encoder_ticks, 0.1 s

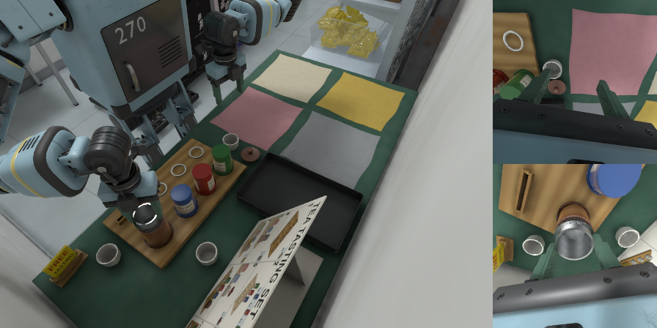R joints 35 58 -36 118 58 -99 87, 370 -349 133, 7 -5 -100, 71 70 1, 56. L joints 71 28 -82 126 68 -100 84, 285 79 164, 1 1 -100, 18 98 1, 75. Torso joints 520. Base. Camera 777 -453 729, -40 48 -78, 80 60 -4
2442,2705,1643,3385,2712,921,3038,56,2853,2369,1121,3487,2827,908,3009,75,520,0,0,2048

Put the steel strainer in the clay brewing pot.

2436,2703,1640,3380,2704,930,3035,52,2853,2369,1121,3487,2827,908,3009,75,520,0,0,2048
